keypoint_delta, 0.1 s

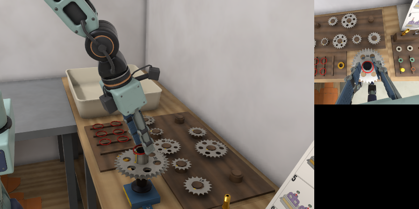R -23 396 662, 30 94 19, 55 0 -84, 40. Base. Camera 574, 1 41 91, 100 -3 0

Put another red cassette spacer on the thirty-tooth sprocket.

R501501500503500496497500505 B500500500
